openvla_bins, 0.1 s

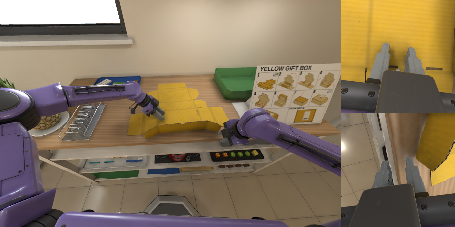R 244 110 532, -9 38 92, -10 -92 37, 26. L -49 11 637, 58 53 61, 2 75 -66, 28. Base. Head 2 48. Camera 500, 0 -67 -74

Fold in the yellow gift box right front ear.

128 122 134 127 125 128 71 128 128 128 128 128 128 81 128 128 128 128 128
